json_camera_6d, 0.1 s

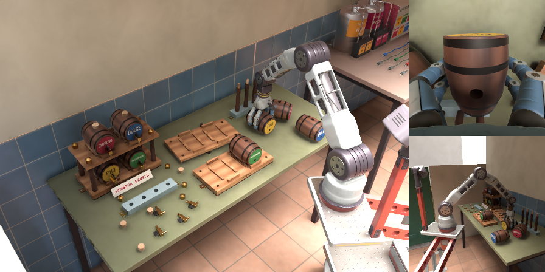R 287 -81 2131, 0 78 63, -76 41 -51, 95, tips 18 -56 147, 18 55 147, -18 55 147, -18 -56 147. Base. Camera 1329, 0 -78 -63
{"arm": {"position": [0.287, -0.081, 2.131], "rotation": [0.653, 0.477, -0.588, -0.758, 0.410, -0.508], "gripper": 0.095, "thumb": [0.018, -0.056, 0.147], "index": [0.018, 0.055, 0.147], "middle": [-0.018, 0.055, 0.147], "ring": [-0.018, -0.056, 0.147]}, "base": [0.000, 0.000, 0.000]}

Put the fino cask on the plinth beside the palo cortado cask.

{"arm": {"position": [0.284, -0.090, 2.116], "rotation": [0.653, 0.478, -0.588, -0.758, 0.409, -0.508], "gripper": 0.080, "thumb": [0.018, -0.029, 0.146], "index": [0.018, 0.013, 0.142], "middle": [-0.018, 0.012, 0.142], "ring": [-0.018, -0.012, 0.142]}, "base": [0.000, 0.000, 0.000]}
